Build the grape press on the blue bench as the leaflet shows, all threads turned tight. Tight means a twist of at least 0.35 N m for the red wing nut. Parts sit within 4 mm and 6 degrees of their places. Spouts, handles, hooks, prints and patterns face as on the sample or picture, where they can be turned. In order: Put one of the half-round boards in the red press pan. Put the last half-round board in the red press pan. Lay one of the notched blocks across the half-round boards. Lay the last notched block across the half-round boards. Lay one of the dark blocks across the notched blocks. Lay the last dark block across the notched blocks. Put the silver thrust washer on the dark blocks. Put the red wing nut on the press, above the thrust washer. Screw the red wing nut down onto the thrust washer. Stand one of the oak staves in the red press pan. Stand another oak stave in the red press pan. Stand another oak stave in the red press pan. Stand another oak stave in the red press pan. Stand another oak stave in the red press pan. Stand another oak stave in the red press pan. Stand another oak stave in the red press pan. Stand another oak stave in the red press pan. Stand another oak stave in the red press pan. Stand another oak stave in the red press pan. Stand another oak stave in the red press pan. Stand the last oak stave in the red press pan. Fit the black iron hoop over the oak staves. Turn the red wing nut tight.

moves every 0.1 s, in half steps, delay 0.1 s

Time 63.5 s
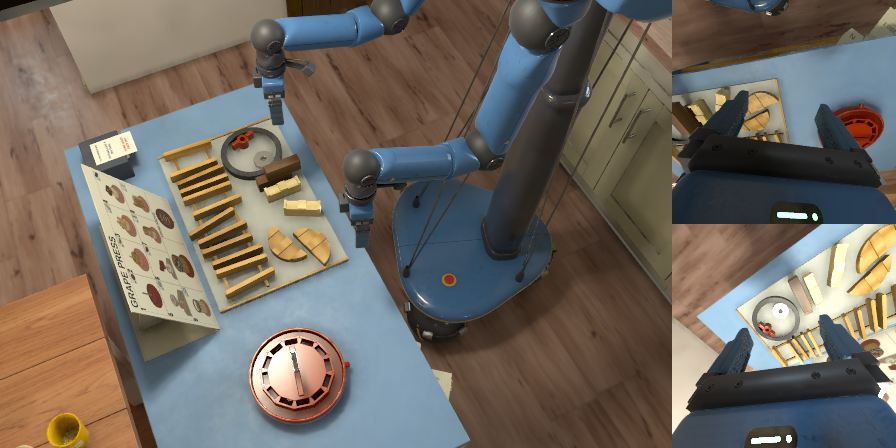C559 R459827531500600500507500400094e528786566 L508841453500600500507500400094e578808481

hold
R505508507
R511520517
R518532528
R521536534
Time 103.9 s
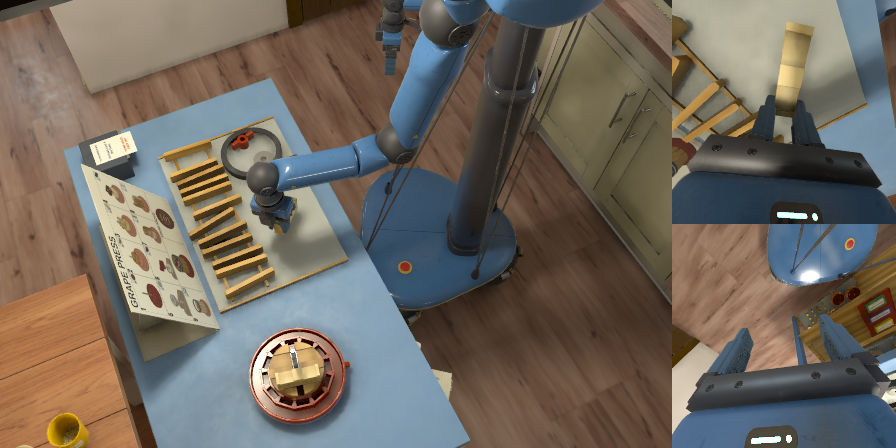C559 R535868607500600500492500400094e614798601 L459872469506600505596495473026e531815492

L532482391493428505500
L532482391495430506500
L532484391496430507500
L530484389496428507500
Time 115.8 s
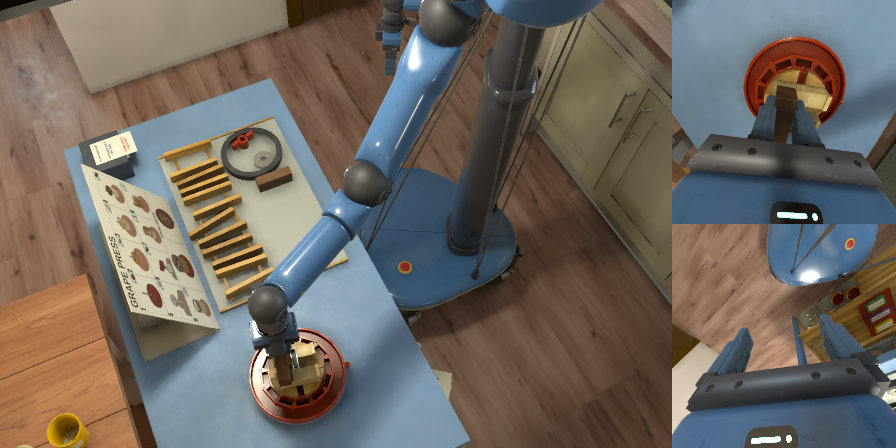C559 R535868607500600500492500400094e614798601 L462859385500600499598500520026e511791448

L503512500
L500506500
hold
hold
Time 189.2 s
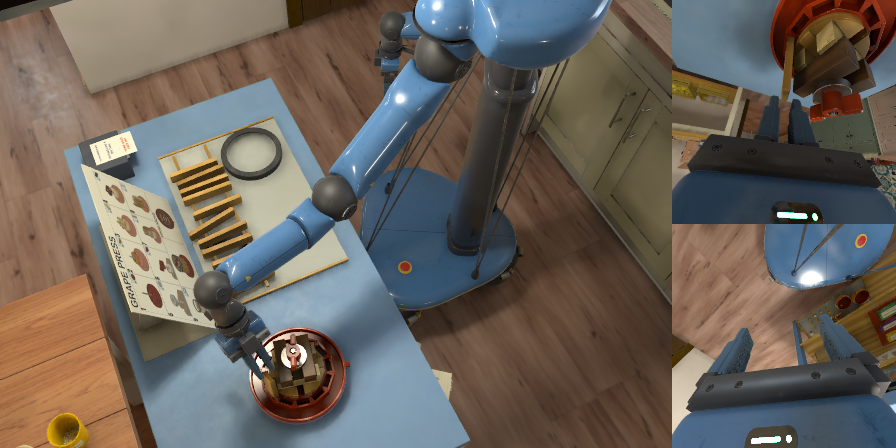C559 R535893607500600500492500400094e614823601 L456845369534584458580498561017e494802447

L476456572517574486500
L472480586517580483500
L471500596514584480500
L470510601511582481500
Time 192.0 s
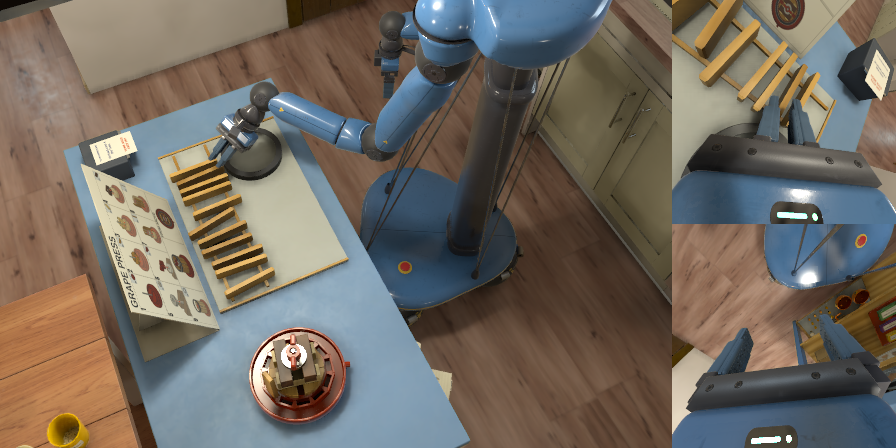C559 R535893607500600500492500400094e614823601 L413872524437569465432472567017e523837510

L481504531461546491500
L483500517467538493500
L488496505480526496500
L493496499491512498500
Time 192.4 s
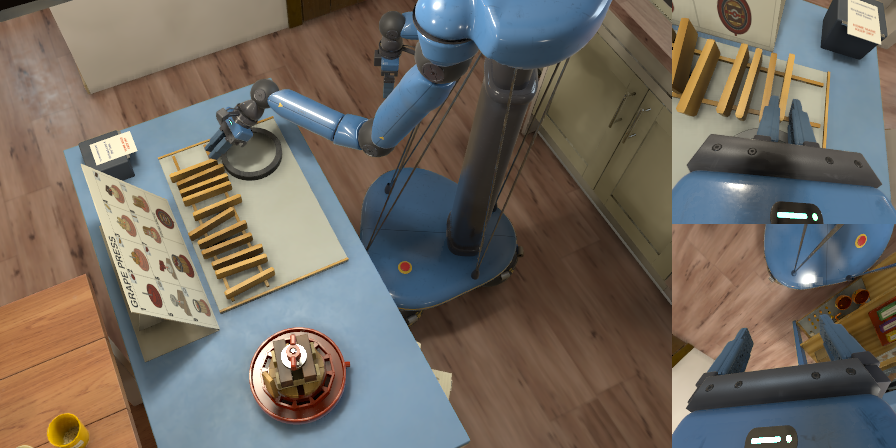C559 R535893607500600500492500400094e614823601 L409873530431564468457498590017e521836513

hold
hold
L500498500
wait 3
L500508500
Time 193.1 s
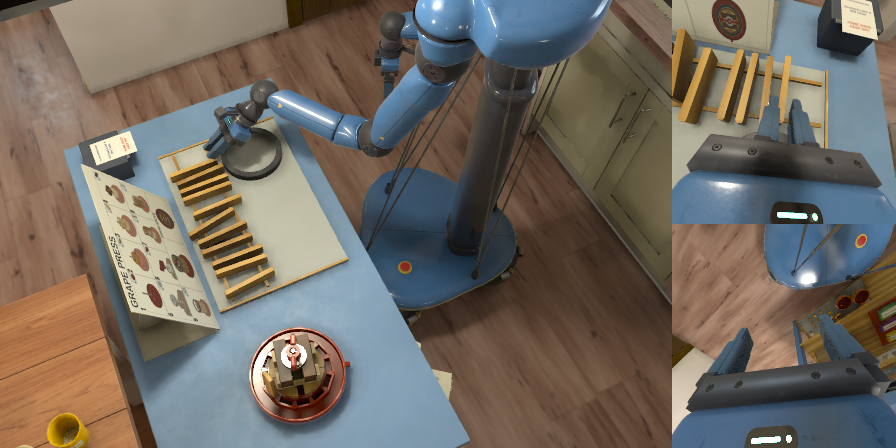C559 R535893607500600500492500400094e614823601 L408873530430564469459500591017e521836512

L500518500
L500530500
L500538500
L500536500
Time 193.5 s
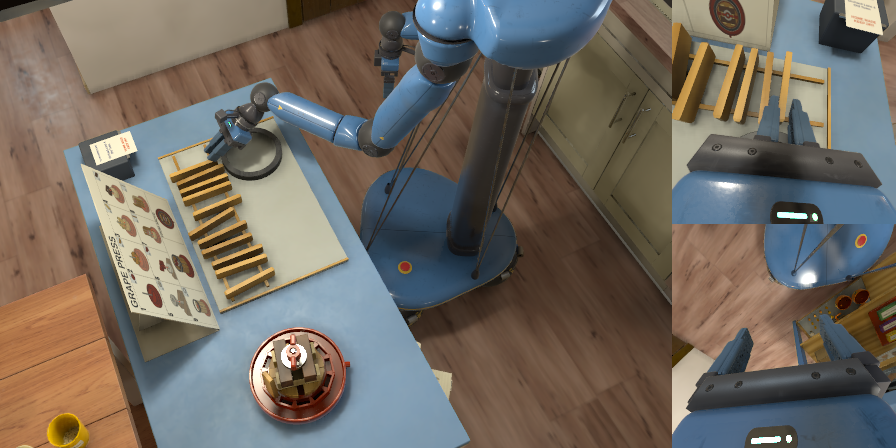C559 R535893607500600500492500400094e614823601 L408877530430564469459500591017e521836512

L500528500500500500483
L500520500
L502512501
hold
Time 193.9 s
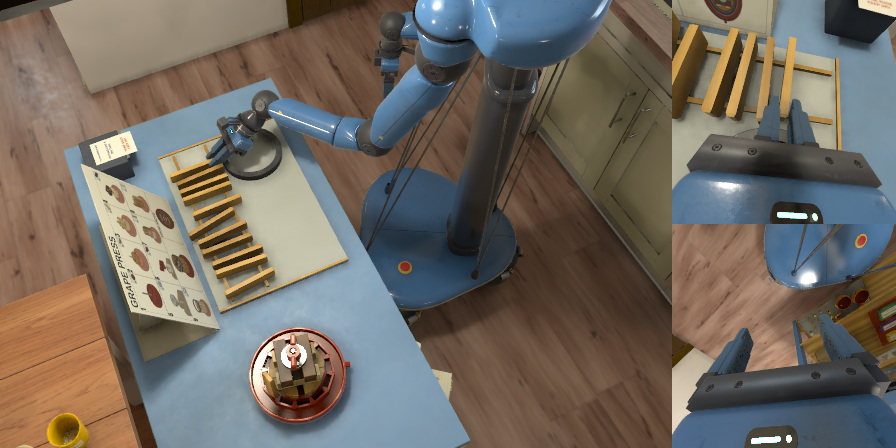C559 R535893607500600500492500400094e614823601 L408883530430564468459500591011e520836513

L502506501
hold
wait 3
L500498500
L501484498
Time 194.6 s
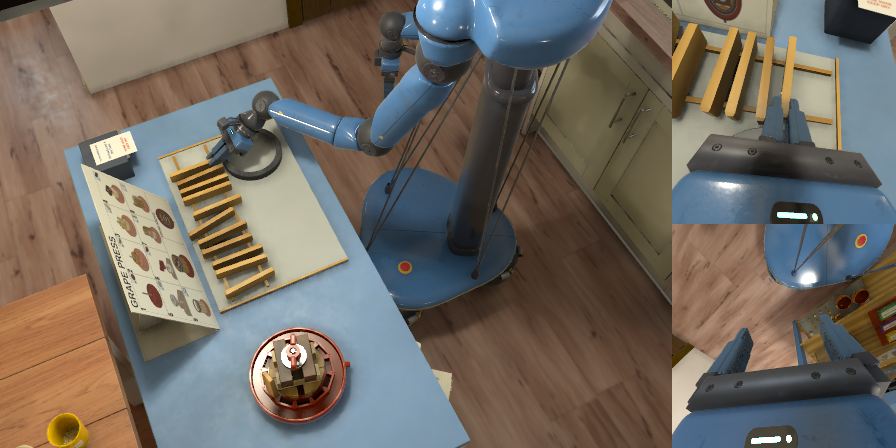C559 R535893607500600500492500400094e614823601 L408883530430564468459500591010e520836513

L500454497
L502426491
L509404468
L513396441
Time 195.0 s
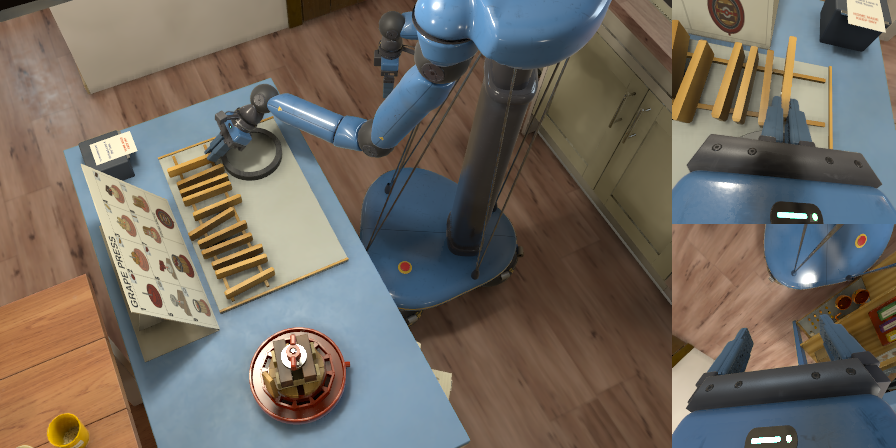C559 R535893607500600500492500400094e614823601 L408874530430564469459500591010e521836512

L517408415500498500500
L521426395502496501500
L522444383509494502500
L522456377516490506500
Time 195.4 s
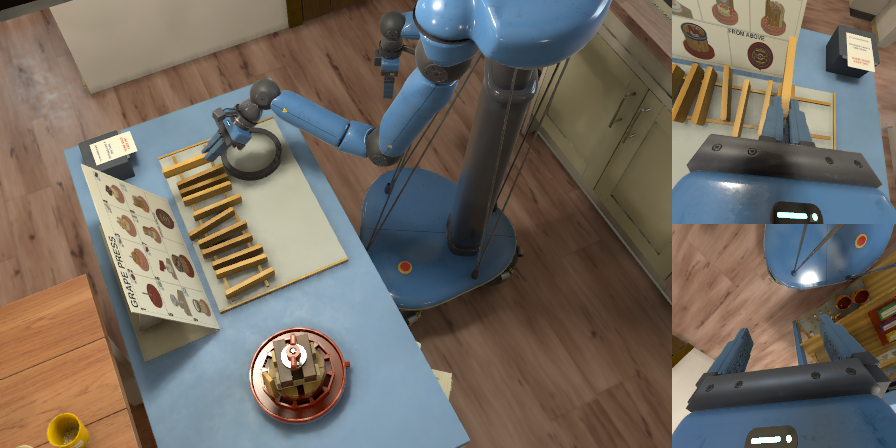C559 R535893607500600500492500400094e614823601 L412855512430565469458499591010e526838506

L525464374522484508500
L525470374528482508500
L525476374532480509500
L525478374535476508500
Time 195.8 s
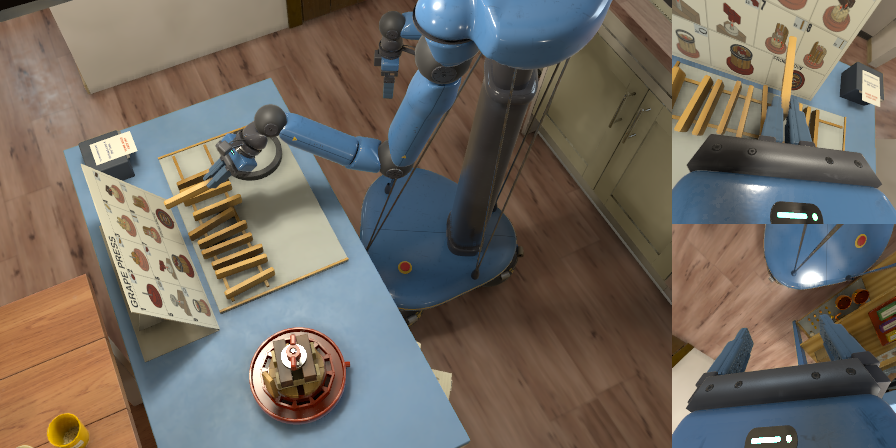C559 R535893607500600500492500400094e614823601 L417846485430566473450482585010e531840498

L526482376538474508500
L526484376538474508500
L526484376539472507500
L526486376542470506500
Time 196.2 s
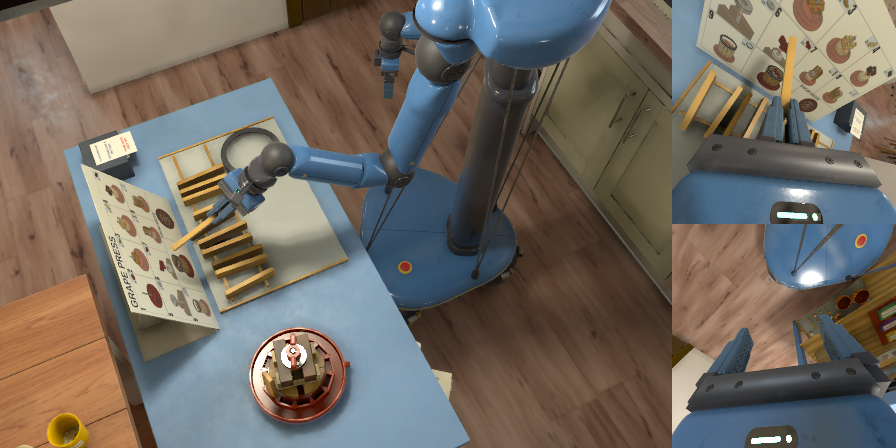C559 R535893607500600500492500400094e614823601 L423842457430569480438457566010e531840491

L526490378543470505500
L529492378546468505500
L529492378546466505500
L529494378546466502500
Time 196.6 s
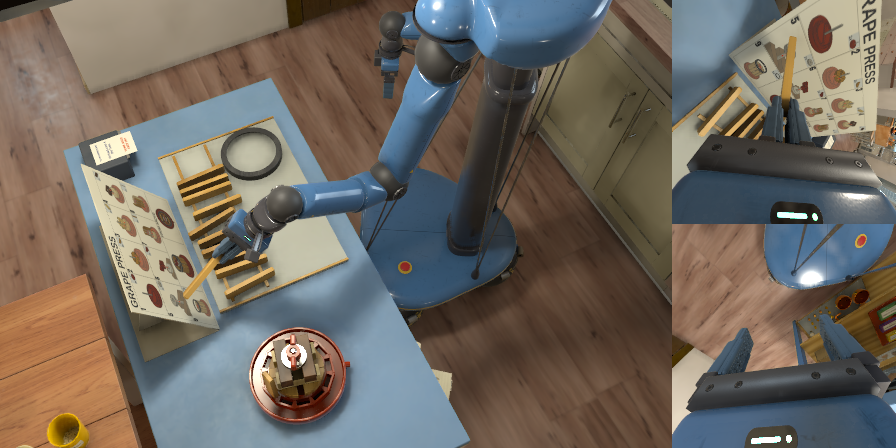C559 R535893607500600500492500400094e614823601 L429840430431572488429437532010e525837479

L532494381547464500500
L534494382550462500500
L534498382551462498500
L534500385551462496500
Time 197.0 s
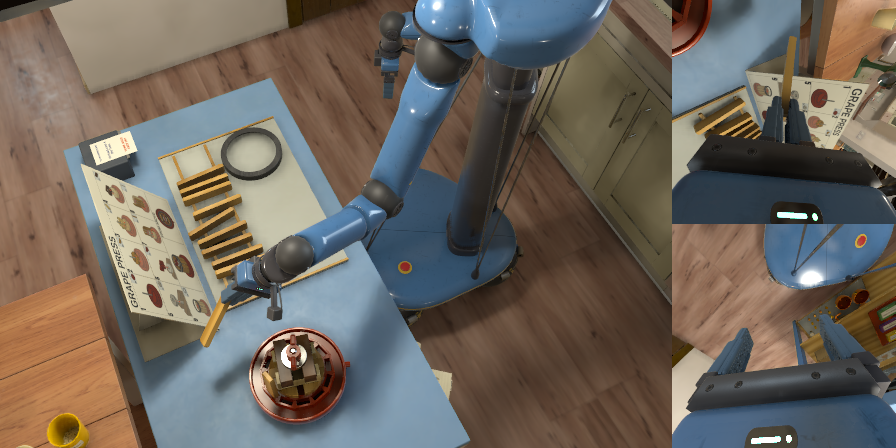C559 R535893607500600500492500400094e614823601 L435839404433574496427433487010e521829462

L537500387552458494500
L539500392553456493500
L542504400552456491500
L543506408552458491500
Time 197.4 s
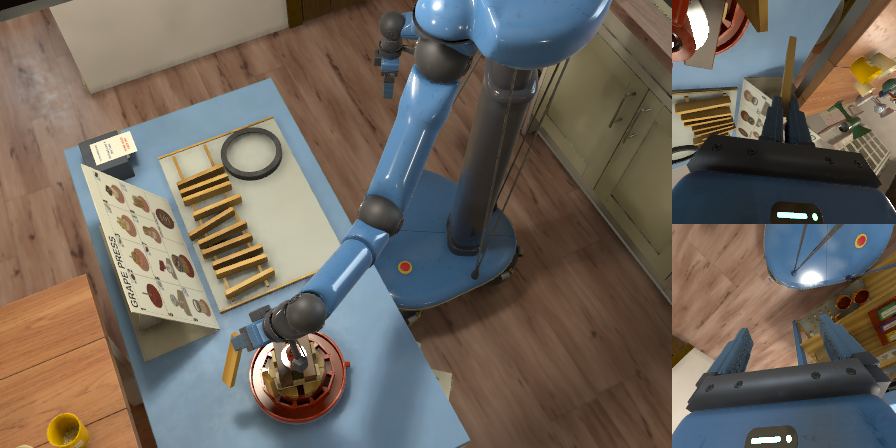C559 R535893607500600500492500400094e614823601 L443839379435576507436451441010e519816442

L545508425549460489500
L546510439543464486500
L546514452537468487500
L547514469529474490500
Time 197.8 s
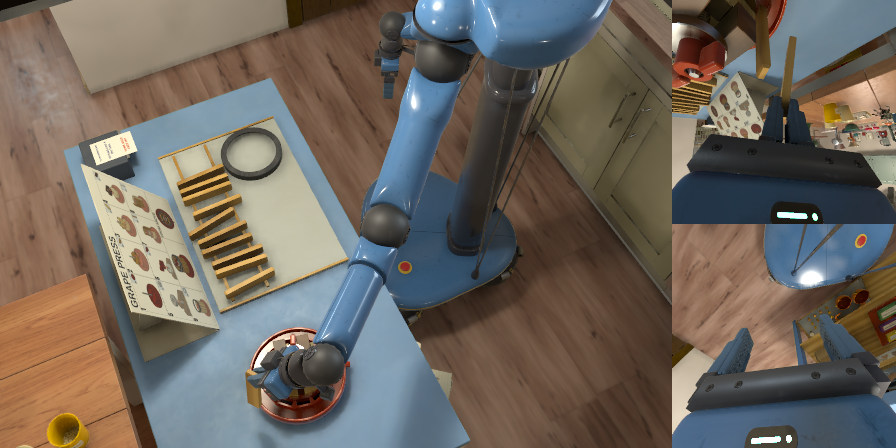C559 R535893607500600500492500400094e614823601 L453841361438577516456483412010e520798426

L546516486521482494500
L537516497511492496500
L524510502
L513506503
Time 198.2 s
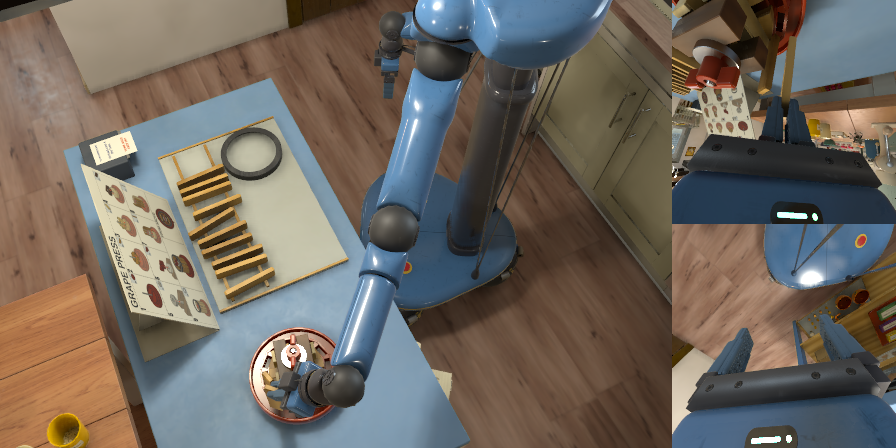C559 R535893607500600500492500400094e614823601 L462844357440577520468500405010e523791420

L507504504
hold
hold
hold
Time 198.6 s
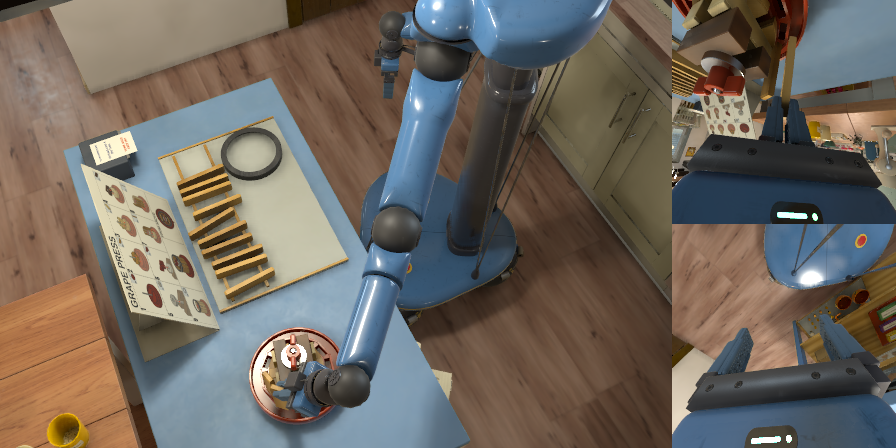C559 R535893607500600500492500400094e614823601 L464845357440577521468500405010e525793421

L502504504
L502508510
L506512518
L506514524
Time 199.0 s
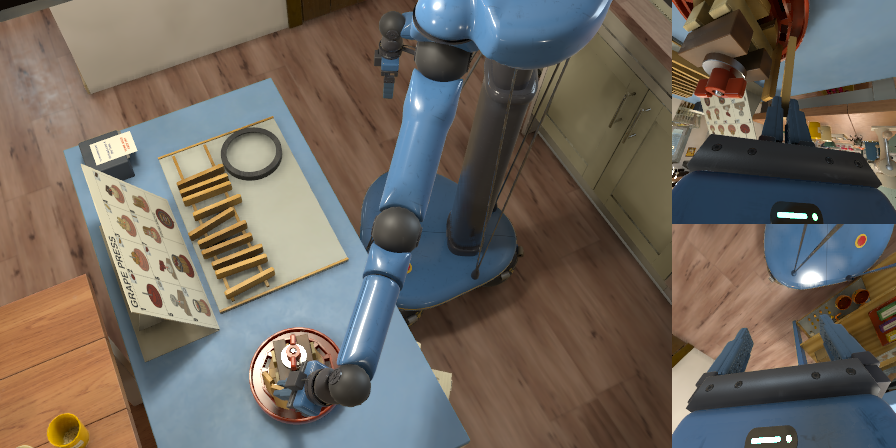C559 R535893607500600500492500400094e614823601 L465846358440577520468500405010e525795422

L506522521499500502500
L504526511
L502530504
L500528500
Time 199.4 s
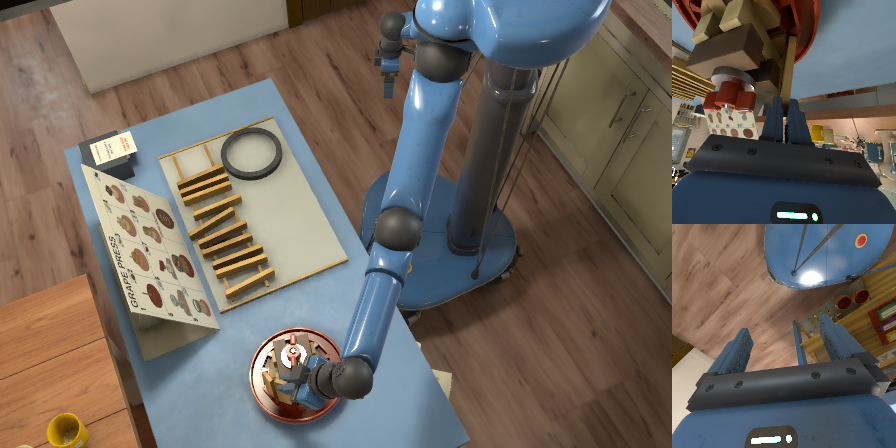C559 R535893607500600500492500400094e614823601 L466851362439577520468500405010e526802426

L500522500
L500514500
hold
L500500500
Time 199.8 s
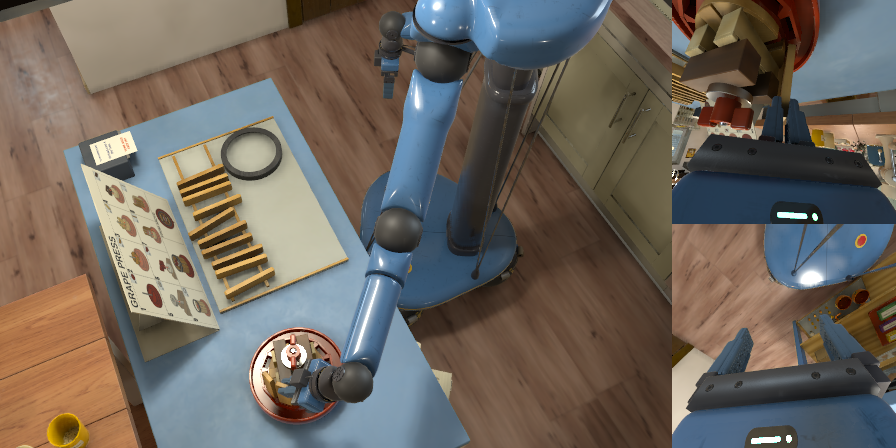C559 R535893607500600500492500400094e614823601 L466856362439577520468500405010e526802426

hold
hold
L500500500500500500510
L500500500500500500507
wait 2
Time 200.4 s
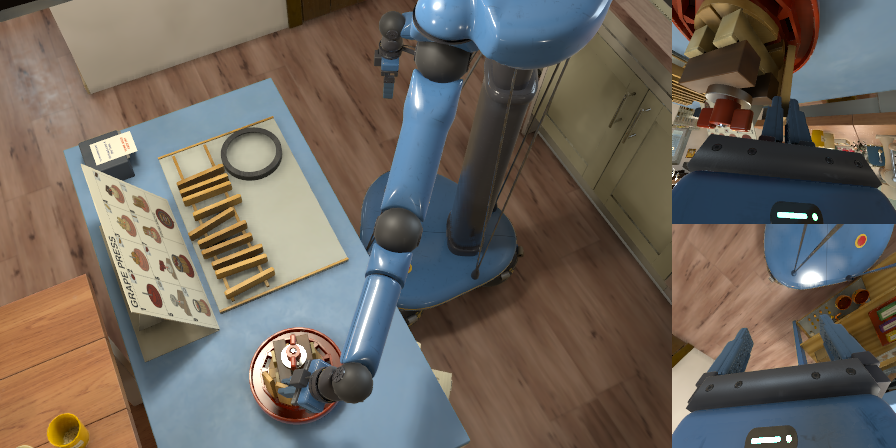C559 R535893607500600500492500400094e614823601 L466856362439577520468500405015e526802426

L500494500
L500484500
L499462502
L497432503
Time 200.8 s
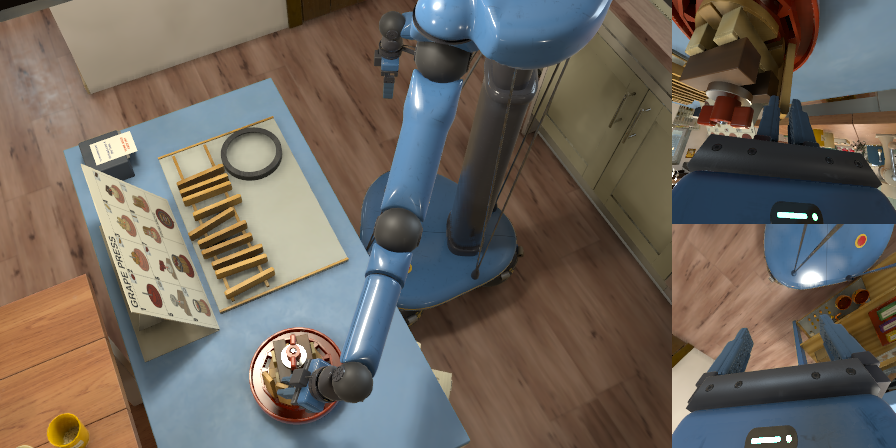C559 R535893607500600500492500400094e614823601 L466854362439577520468499405017e526802426

L486408514502500501504
L469396534
L453416562500500500500
L440456593498502499500
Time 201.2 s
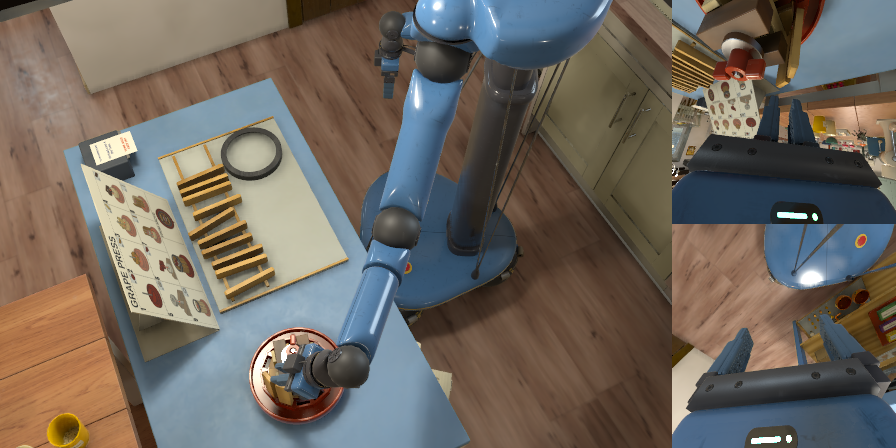C559 R535893607500600500492500400094e614823601 L462836365439577520469500405017e525804428

L435494612493506502500
L437516619485514506500
L442526619478520508500
L448530618474524509500
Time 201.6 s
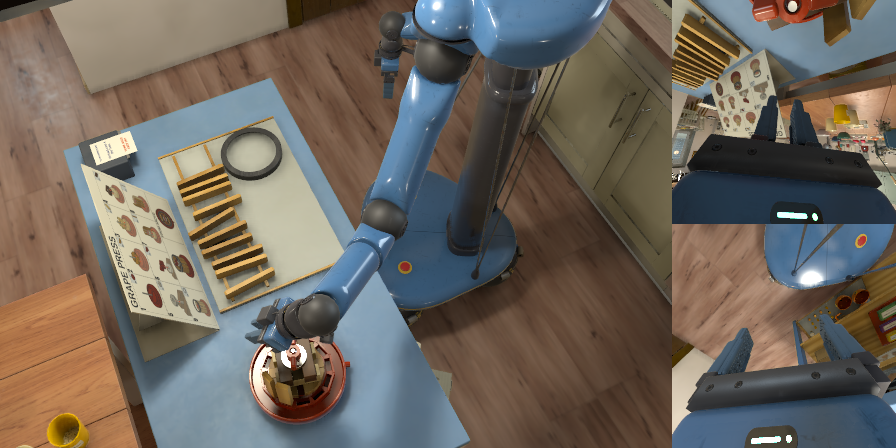C559 R535893607500600500492500400094e614823601 L449832388439577518464493407021e520817443

L451532618468528510500
L453532618464530509500
L455532616461530509500
L458534616460532508500
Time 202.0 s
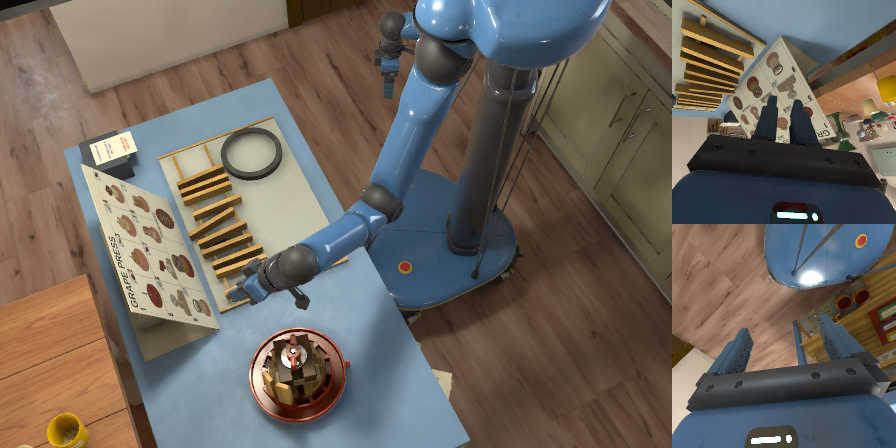C559 R535893607500600500492500400094e614823601 L438839414437577511448469420021e521829462

L459532614458534507500
L462532614456534505500
L462532614454536505500
L463532615451536503500
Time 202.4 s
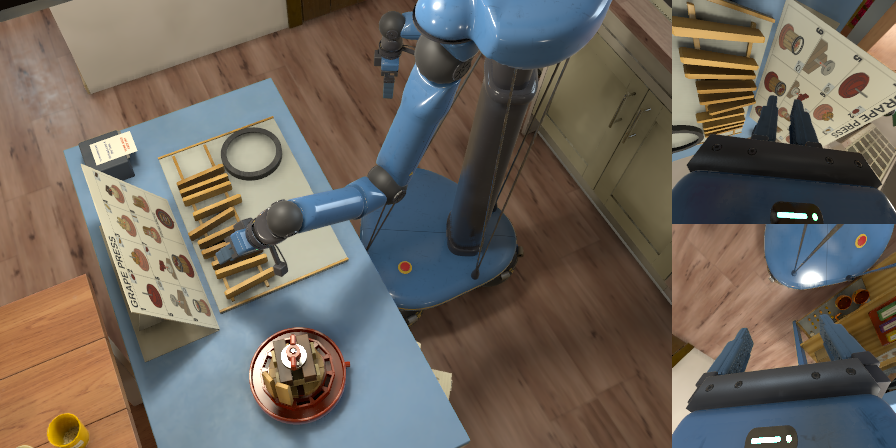C559 R535893607500600500492500400094e614823601 L429846439435576502434445450021e525837480

L466530612449536502500
L467532614450538500500
L469530612449538499500
L470530611446538496500
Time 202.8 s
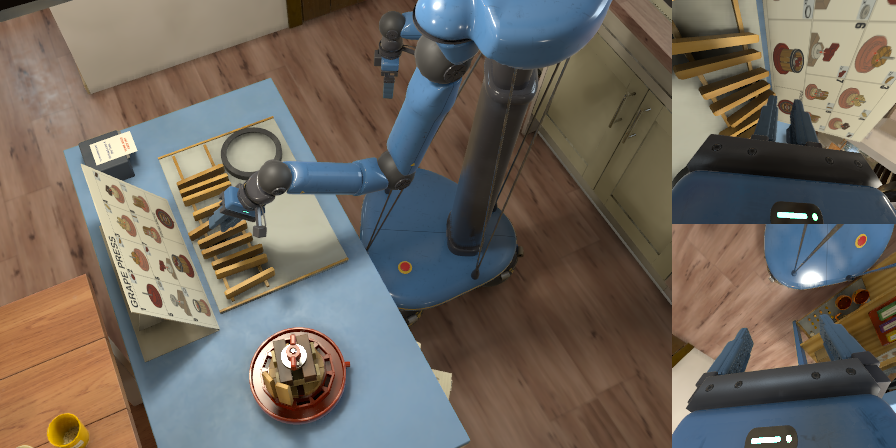C559 R535893607500600500492500400094e614823601 L421853464433574492426433494021e531840492

L473530610444540495500
L476532610443540494500
L478532607441540490500
L481530607441540487500
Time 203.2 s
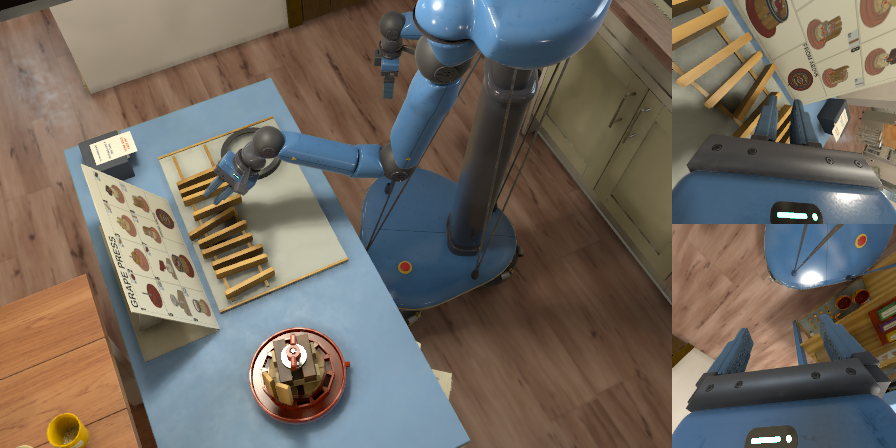C559 R535893607500600500492500400094e614823601 L415860489432571481430444544021e532840498

L485532602441538487500
L489532598442538485500
L493530583452532486500
L498526564465522489500
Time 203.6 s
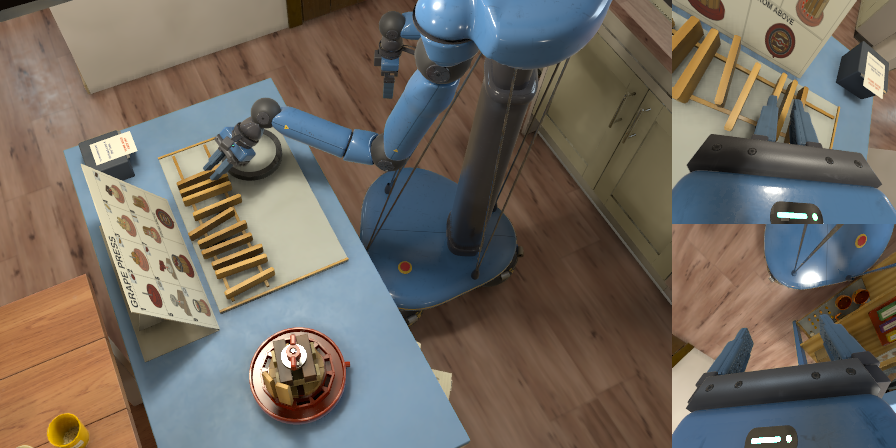C559 R535893607500600500492500400094e614823601 L412867511432566469444480581021e527839505

L501520545478512492500
L504514529490506497500
L503510518497504497500
L501506511
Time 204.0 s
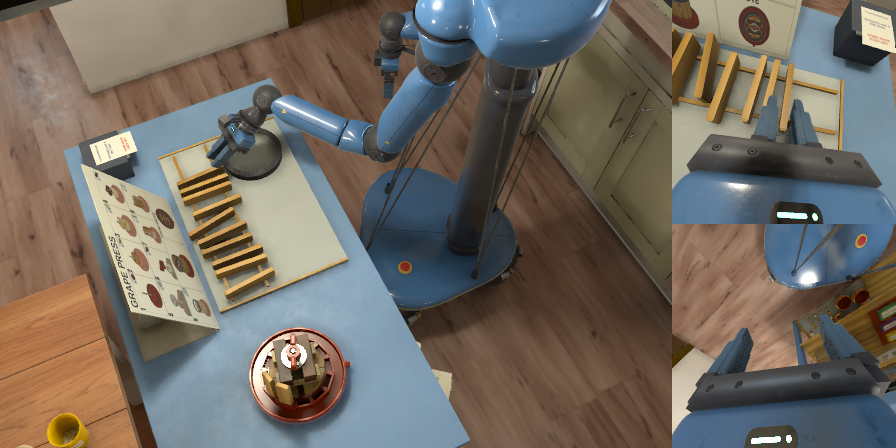C559 R535893607500600500492500400094e614823601 L412872522432564464454500589021e524837510

L500502506
hold
hold
L500500500
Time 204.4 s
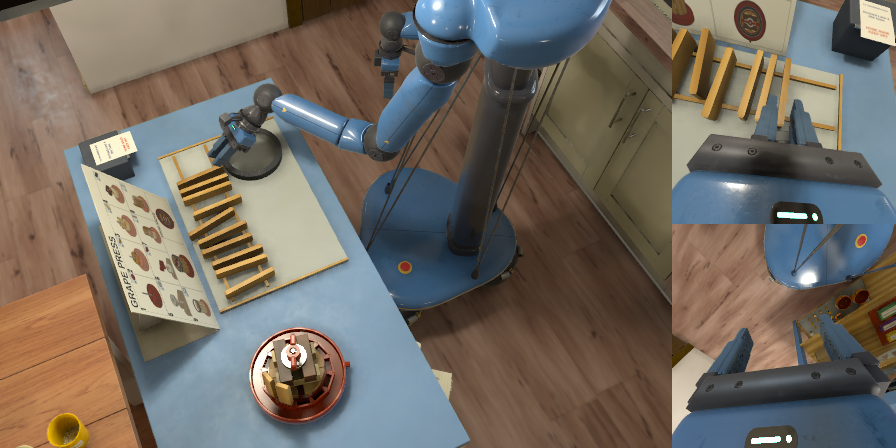C559 R535893607500600500492500400094e614823601 L412873524432565465454501589021e524837510

hold
L500504500
L500512500
L500524500
L500534500
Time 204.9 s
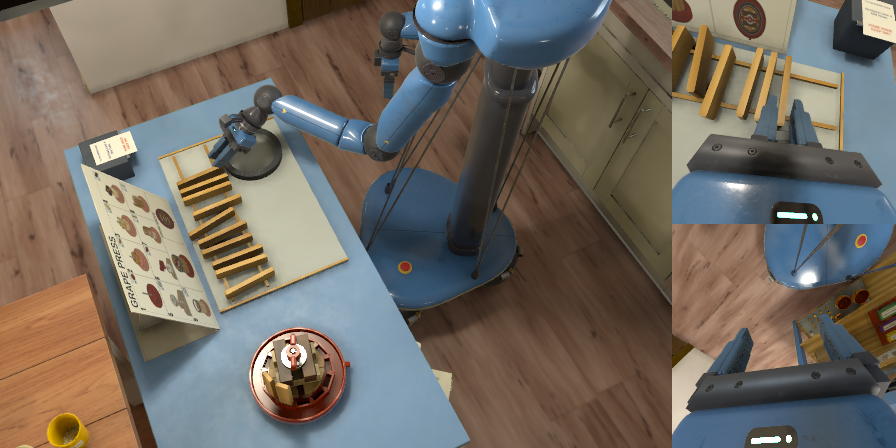C559 R535893607500600500492500400094e614823601 L412875524432565465454501589021e524837510

L502538501
L502532501
L500524500500500500479
L500516500
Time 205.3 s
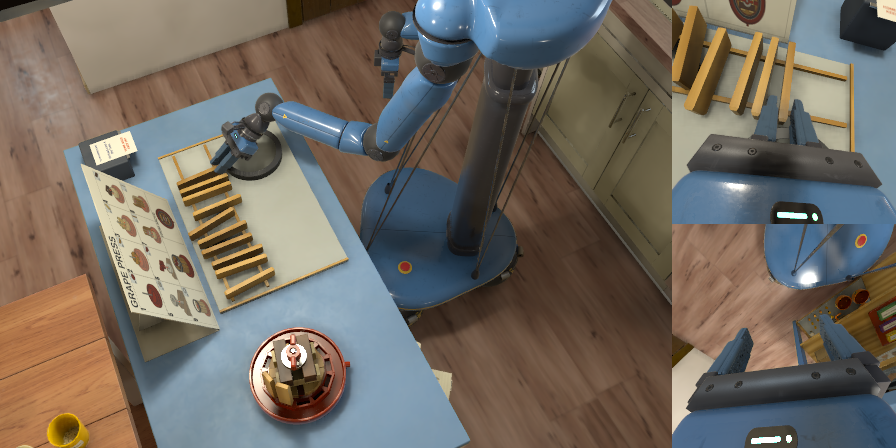C559 R535893607500600500492500400094e614823601 L412882524432564465454501589021e524837510

L500510500
hold
hold
hold
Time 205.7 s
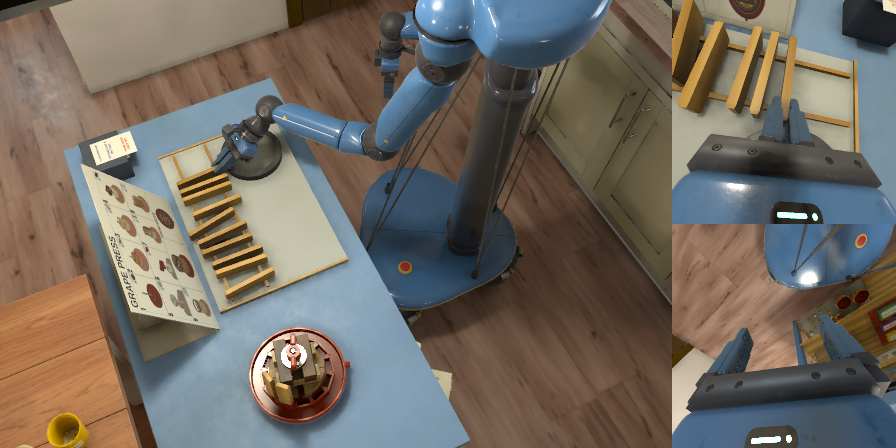C559 R535893607500600500492500400094e614823601 L412884524432565465454501589010e524837510

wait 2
L501492498
L501482498
L501460496502498501500
L503438484507490504500
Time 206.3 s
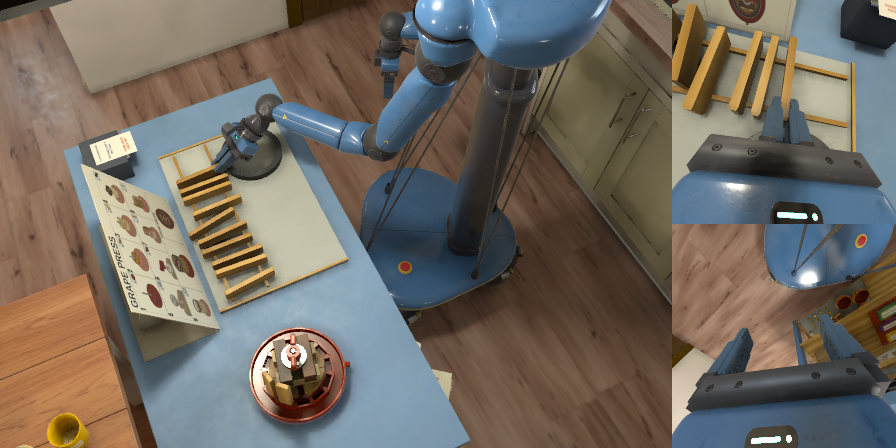C559 R535893607500600500492500400094e614823601 L412881524432565465454500589010e524837510

L506426458522472508500
L513426432537452512500
L517438415541442516500
L519452406543436518500
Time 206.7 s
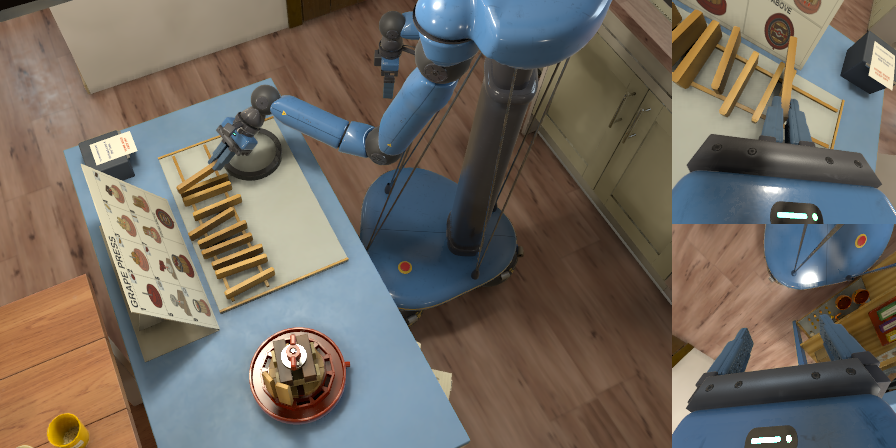C559 R535893607500600500492500400094e614823601 L414866513437567461434480572010e525838508

L520462399543434520500
L520468399540434521500
L521474397537434521500
L522476396533434523500
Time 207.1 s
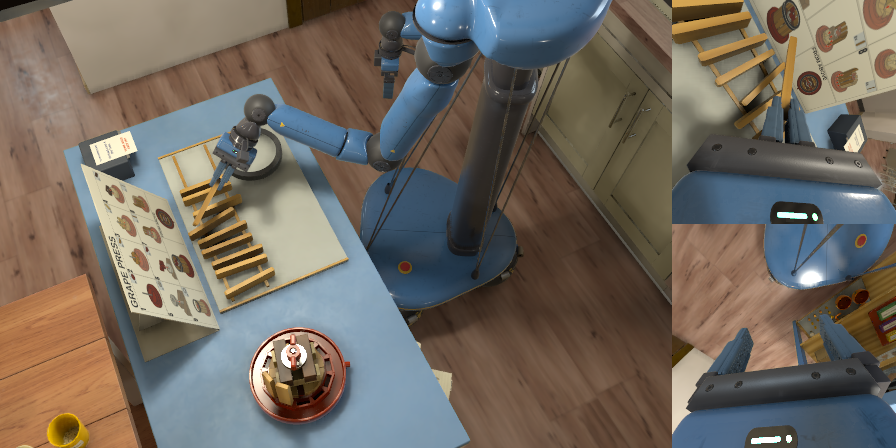C559 R535893607500600500492500400094e614823601 L419858491447572455415452523010e525838503

L522478393532434524500
L522480393532434524500
L522482393529434524500
L522484393526432525500
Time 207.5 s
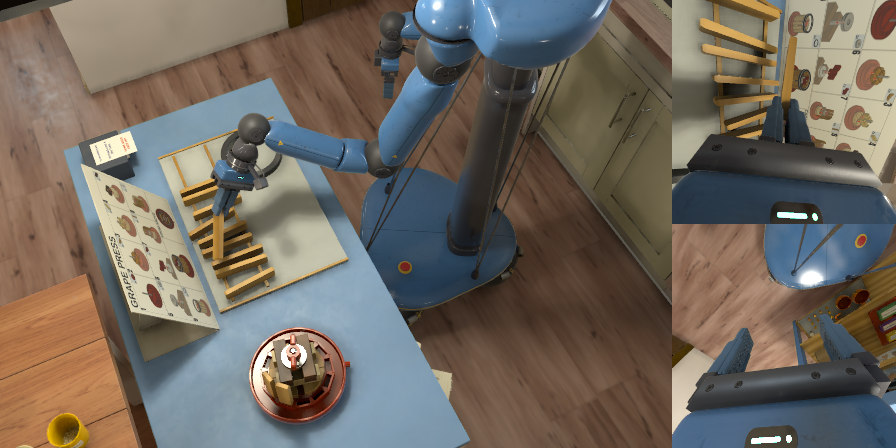C559 R535893607500600500492500400094e614823601 L423854468458576450428439467010e523838498

L522484393522432526500
L522484393521432528500
L523486394520432530500
L523488394518430528500
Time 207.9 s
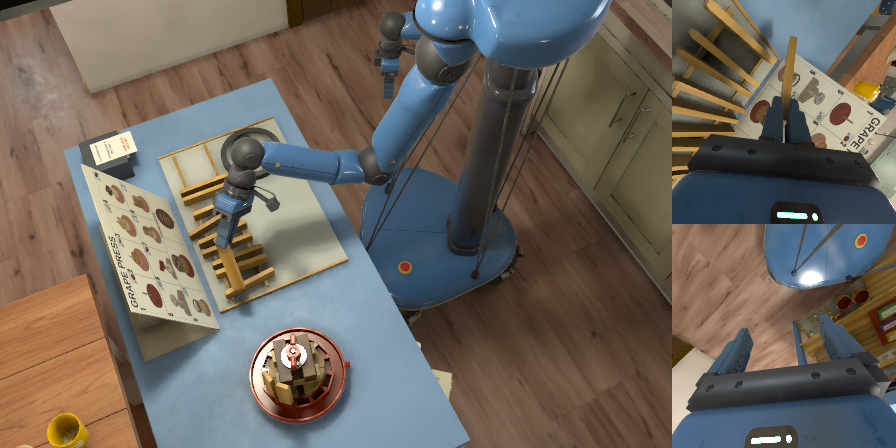C559 R535893607500600500492500400094e614823601 L428850444469578445469438428010e519836492

L523488394517430530500
L523488394513430532500
L525490396510428532500
L525490398509428533500
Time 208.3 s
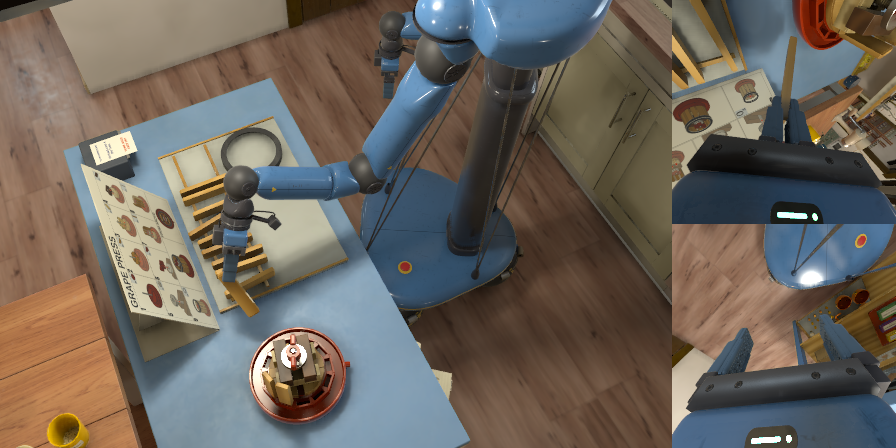C559 R535893607500600500492500400094e614823601 L433848421482579442525446419010e513833484

L524492400507428535500
L525492401504426535500
L526492404502426535500
L525492408499426536500
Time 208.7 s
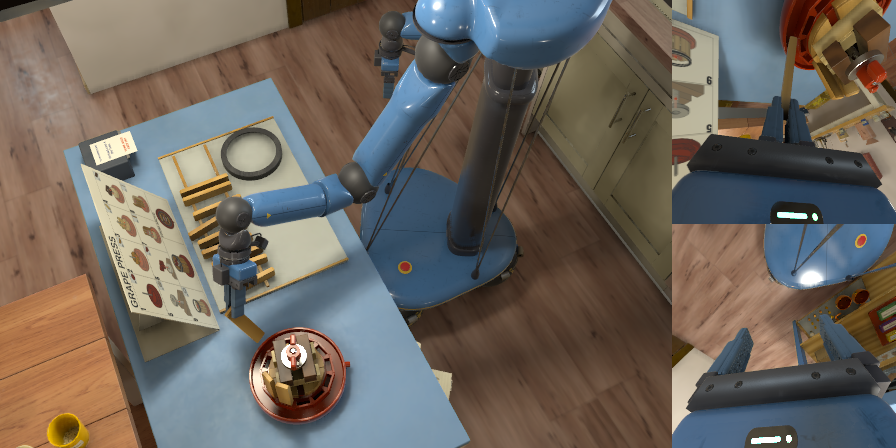C559 R535893607500600500492500400094e614823601 L439847398495579439576463446010e508828474

L524494418496428536500
L524496428494432535500
L519498443493442530500
L518498457492452525500
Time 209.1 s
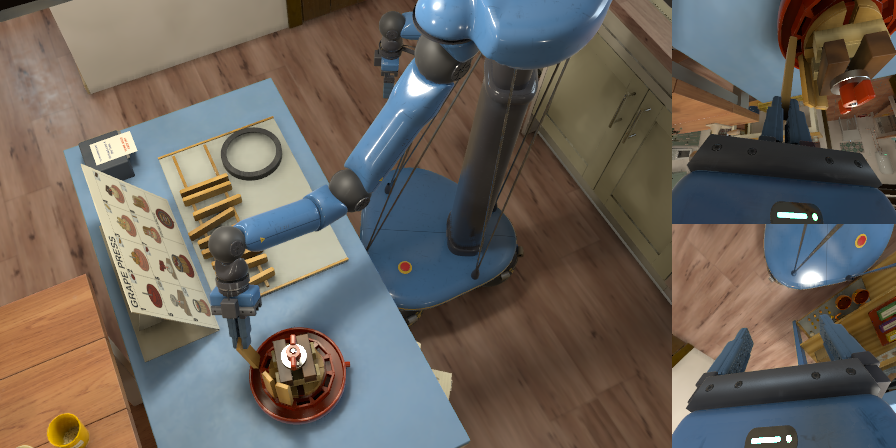C559 R535893607500600500492500400094e614823601 L444846381507578437599486495010e503821464

L518500473495464519500
L513500485496474515500
L509500495496486507500
L506500500
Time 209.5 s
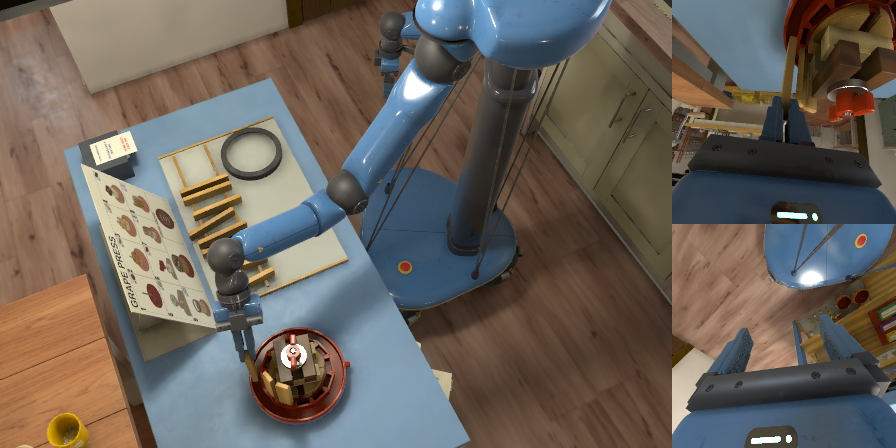C559 R535893607500600500492500400094e614823601 L447846376513576437598500520010e501818460

hold
L502500501
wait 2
L504504501
L510508501
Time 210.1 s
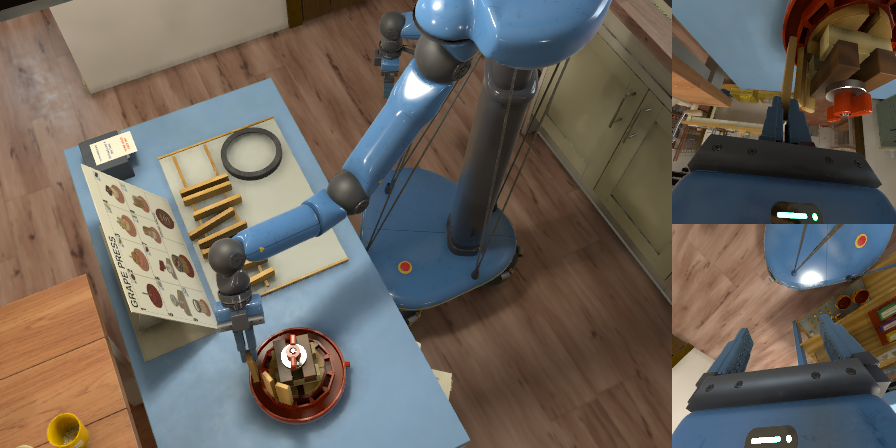C559 R535893607500600500492500400094e614823601 L448846376513576436598500520010e502819461

L519512503
L523514504
L519520503
L512526502
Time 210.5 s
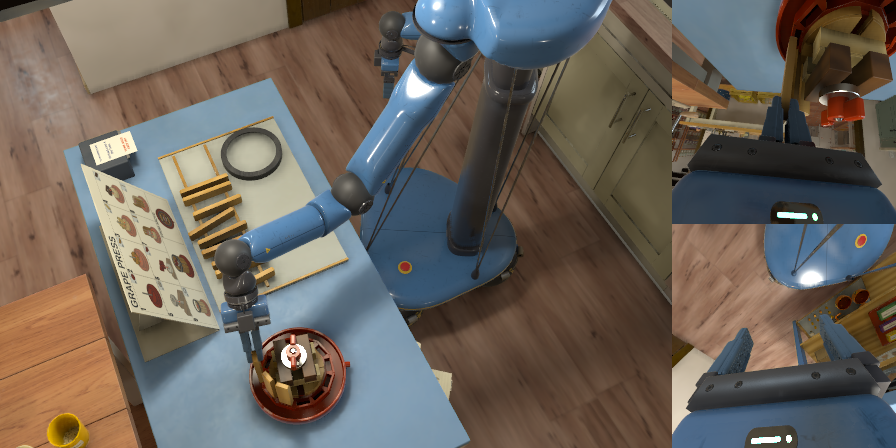C559 R535893607500600500492500400094e614823601 L451849376513576437598500520010e505821462

L504530501
L502530501
L499522502
L499512502
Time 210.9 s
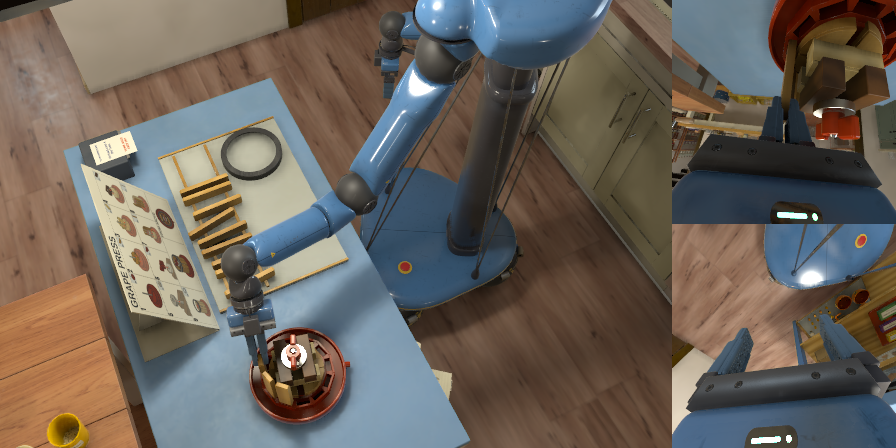C559 R535893607500600500492500400094e614823601 L453855376513576437598500520010e507823463

L500506500
hold
hold
L500500500500500500510
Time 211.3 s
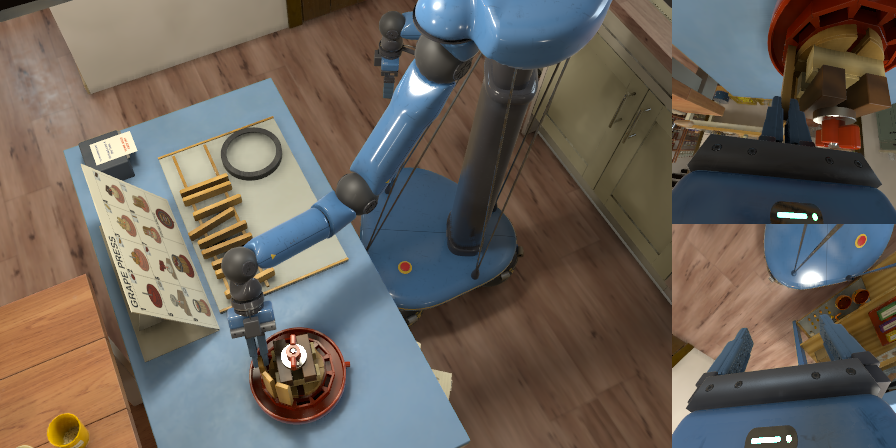C559 R535893607500600500492500400094e614823601 L453857376513576436598500520010e507823463

L500500500500500500507
hold
hold
hold
hold
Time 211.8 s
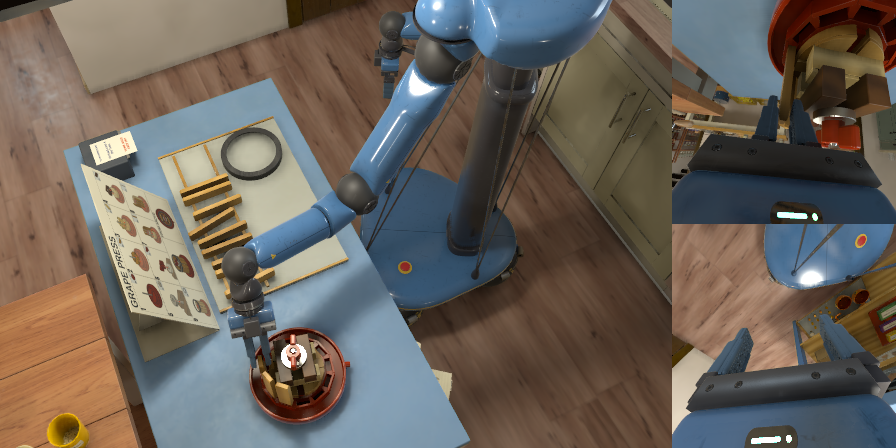C559 R535893607500600500492500400094e614823601 L453857376513576437598500520020e507823463

hold
hold
hold
hold
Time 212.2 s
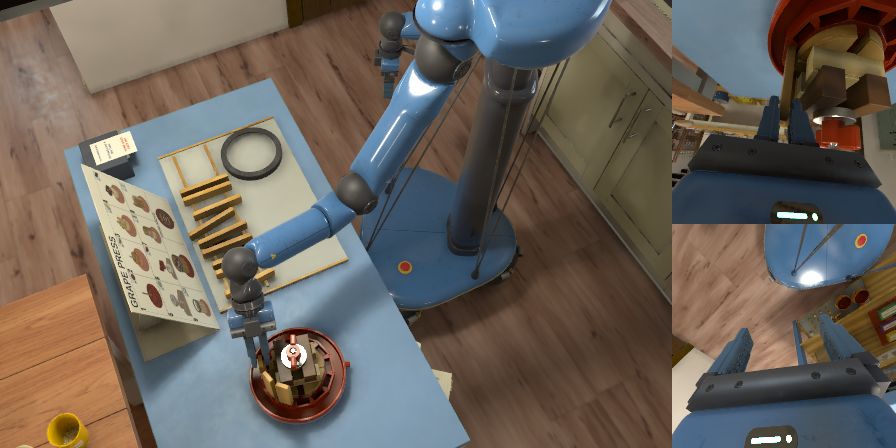C559 R535893607500600500492500400094e614823601 L453857376513576436598500520017e507823463

R500496500 L500496500
R500486500e500486500 L500486500e500486500
R500474500e500470500 L500472500e500470500
R500462500e500460500 L500460500e500460500
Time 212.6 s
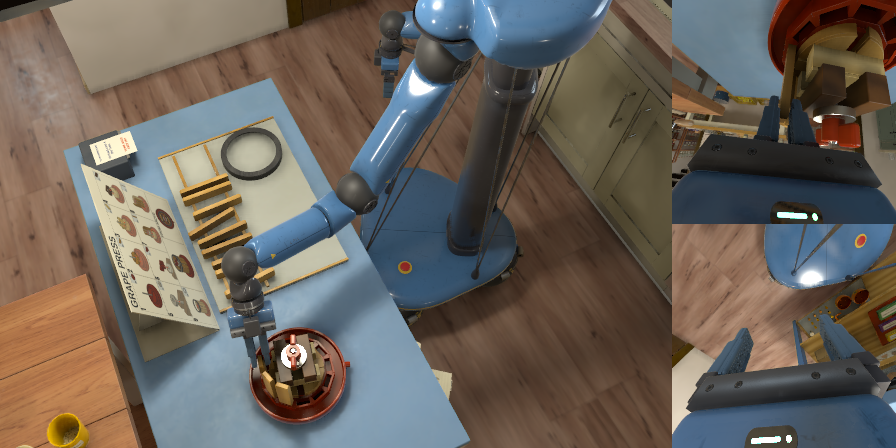C559 R535891607500600500492500400094e614822601 L453856376513576437598500520017e507822463

R500450500e500458500 L502450501e498458499
R500446500e501458498 L500448500e498458499
R502456501e501460498 L500456500e498460499
R500462500e500460500 L500460500e500460500
